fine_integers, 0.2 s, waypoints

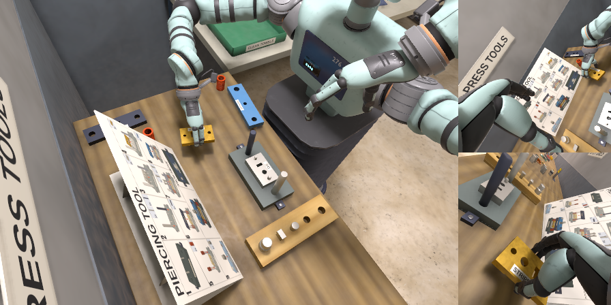R 488 -79 71, -1 -1 -100, 40 92 -1, 49, tips 13 8 105, 20 70 106, 6 70 105. L 399 211 421, 0 0 -100, -89 46 0, 81, tips 13 10 103, 18 -89 104, 3 -90 105. Base. Camera 732 335 741, -36 -39 -85, -82 57 9
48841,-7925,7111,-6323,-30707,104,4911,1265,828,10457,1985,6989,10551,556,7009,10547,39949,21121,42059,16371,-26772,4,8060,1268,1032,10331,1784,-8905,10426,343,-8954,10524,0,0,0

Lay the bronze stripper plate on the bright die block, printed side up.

49650,-3933,8059,-10686,-29544,59,3418,1391,3149,10139,1882,5787,10437,523,5898,10308,39899,21138,42065,16365,-26768,32,8060,1268,1032,10331,1784,-8905,10426,343,-8954,10524,0,1,0
